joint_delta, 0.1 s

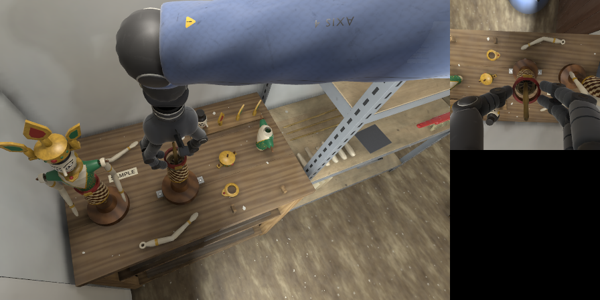R joints 112 10 -118 85 -68 23 72, 845 36 224, 1 0 -100, -3 100 0, 49, tips 0 -35 176, 15 37 178, -15 36 178. Torso joints 627. Base. Camera 528 70 801, 44 -23 -87, -33 -94 9

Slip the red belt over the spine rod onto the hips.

R499499499498501501494485t500507498i500495499m500494499 B500500500
